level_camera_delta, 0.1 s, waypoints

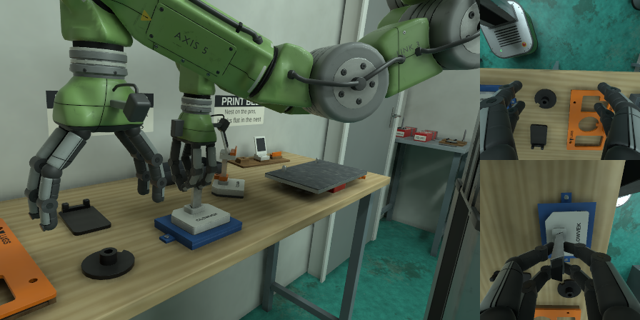R -88 215 639, -4 100 0, 73 3 -68, 7, tips 18 -13 146, 18 10 146, -18 5 145, -18 -4 145. L -160 156 378, 0 100 -1, -68 0 -73, 118, tips 19 67 147, 18 -67 147, -18 -67 147, -18 67 146. Base. Camera 318, 2 24 97, 100 -7 0

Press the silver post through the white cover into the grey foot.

R498507500500500500493t500530482i500457469m500462469r500540468 L499501500501500499501t500501500i500500500m500500500r500501500 B500500500
